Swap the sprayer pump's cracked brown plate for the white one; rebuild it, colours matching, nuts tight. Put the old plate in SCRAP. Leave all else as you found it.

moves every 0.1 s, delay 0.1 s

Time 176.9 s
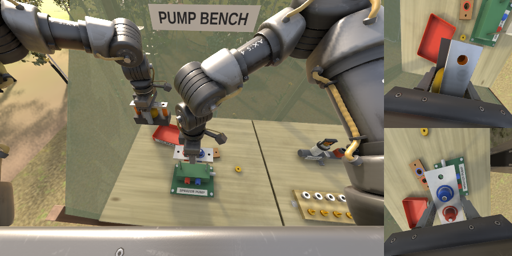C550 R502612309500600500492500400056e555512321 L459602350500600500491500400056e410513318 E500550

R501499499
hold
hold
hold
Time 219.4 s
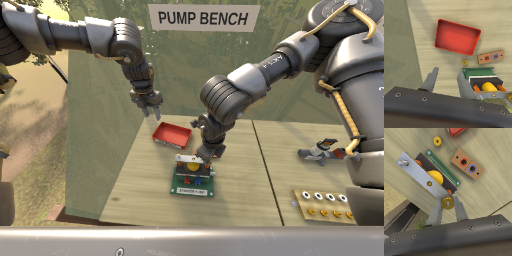C550 R517618308500600500567500574027e569520325 L459602350500600500594500467046e409514319 E500550

hold
hold
R501500500500500500512
hold
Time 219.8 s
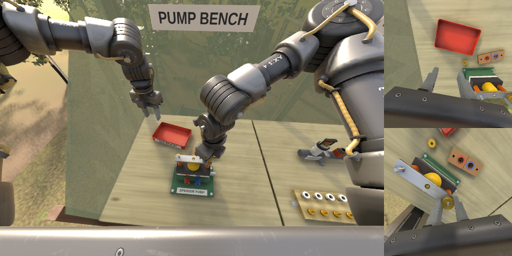C550 R517618308500600500570500572029e569521325 L459602350500600500594500467046e409514319 E500550

hold
hold
R500500500500488500500
R499500500500467500500
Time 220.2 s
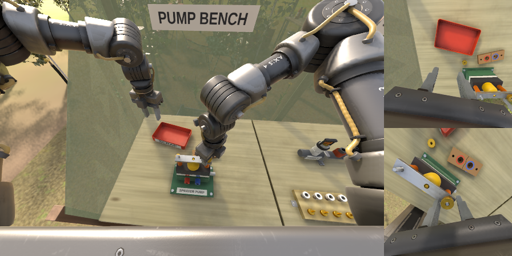C550 R517618308500600500566500575039e569521325 L459602350500600500594500467046e409514318 E500550

R499499500500451500500
R500499500500445500500e499497499
R501500500500445500500
R500500500500444500500
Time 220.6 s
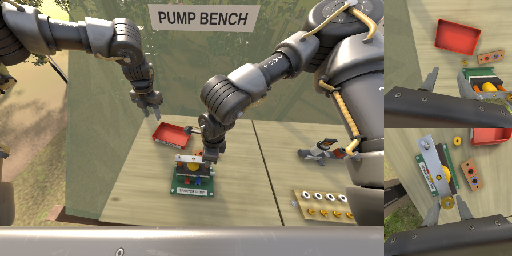C550 R517618308500600500499500600039e569520325 L459602350500600500594500467046e409514319 E500550

R500500499500444500500
R500500500500445500500e500497499
R500500500500445500500
R500500500500445500500
